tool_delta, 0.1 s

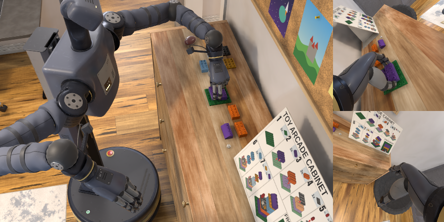R -170 910 469, 0 100 0, 98 0 -22, 96, tips 15 -12 123, 21 106 124, 4 106 125, -13 107 122, -28 104 102. L 156 1149 1070, 1 100 1, -17 0 99, 57, tips 15 -11 125, 23 -83 125, 6 -83 125, -10 -43 56, -22 -41 51. Base. Camera 1187, -3 77 64, 100 4 0

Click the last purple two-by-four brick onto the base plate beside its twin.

R500500500 L499501501500500500485t504457488i498523496m500522494r500500500l500500500 B500500500
